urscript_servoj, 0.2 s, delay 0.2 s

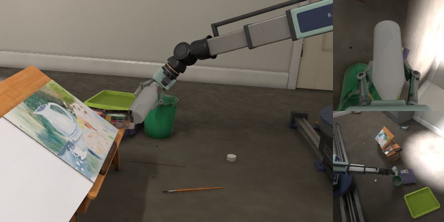R joints 11 68 122 122 29 -38 43, 824 -77 172, 58 19 -79, 76 24 61, 67. Torso joints 122. Base. Camera 322 1374 614, 26 -92 -30, -95 -29 7
servoj([0.1856, 1.1936, 0.122, 0.122, 0.4994, -0.6678, 0.7572])
rq_move(78)
set_torso([0.122])
set_base([0.000, 0.000, 0.0000])

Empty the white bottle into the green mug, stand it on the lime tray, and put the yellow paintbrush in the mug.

servoj([0.2251, 1.1849, 0.124, 0.124, 0.7046, -0.7143, 0.6403])
rq_move(106)
